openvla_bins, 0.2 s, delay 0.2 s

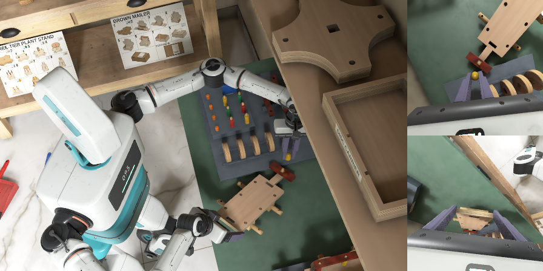R 75 294 1630, 45 15 88, -74 -50 46, 110. L 302 69 1762, 0 67 74, -100 3 -2, 21. Base. Camera 1587, -12 -57 -81

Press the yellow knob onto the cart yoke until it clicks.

128 128 128 128 128 128 199 126 135 130 127 127 129 20 128 128 128
